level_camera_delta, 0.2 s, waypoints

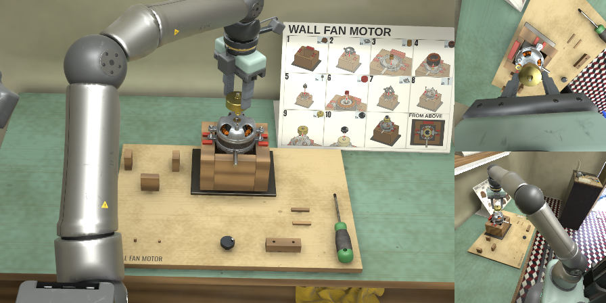R 61 948 1272, 0 100 0, 61 0 -79, 48. Base. Camera 1191, 3 65 76, 100 -4 0

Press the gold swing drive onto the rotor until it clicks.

R501509503500500500490 B500500500
